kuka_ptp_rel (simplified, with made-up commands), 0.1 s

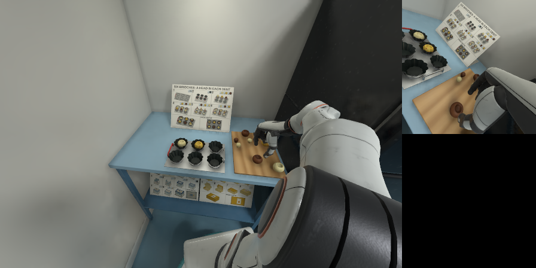R joints 47 -13 119 19 63 -84, 440 -237 964, 0 1 -100, 100 5 0, 40, tips 21 25 176, 21 109 178, 9 62 105, -14 57 94, -30 55 85. Torso joints 363. Base. Head -10 39. Camera 25 141 1441, 76 -14 -63, -17 -98 0

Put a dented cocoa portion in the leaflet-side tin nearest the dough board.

PTP_REL {A1 -0.03, A2 -0.01, A3 0.87, A4 0.65, A5 -0.86, A6 -0.34}
GRIP(39.7)
